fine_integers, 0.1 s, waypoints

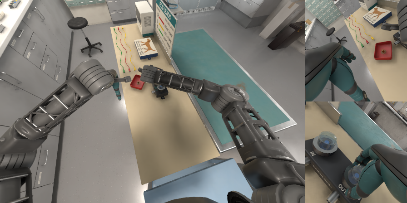R 594 -189 63, 1 1 -100, 34 -94 0, 57, tips 15 10 125, 25 82 126, 6 82 126, -10 44 56. L 548 62 213, 0 0 -100, -100 0 0, 96, tips 15 12 123, 21 -106 124, 4 -106 125, -13 -107 122. Camera 221 -18 623, 44 -13 -89, -29 -96 0
59429,-18889,6283,-30910,-5357,-184,5722,1546,971,12457,2459,8209,12562,608,8177,12573,-993,4350,5552,54760,6205,21282,22220,-22206,-8,9600,1511,1199,12309,2107,-10568,12423,400,-10622,12529,-1251,-10689,12155

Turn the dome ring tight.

59486,-18898,6400,-28432,-13265,-163,6412,1449,796,12463,2332,8489,12569,633,8665,12580,-993,4250,6052,54773,6240,21284,22223,-22208,-9,9600,1511,1199,12309,2107,-10568,12423,400,-10622,12529,-1251,-10689,12155
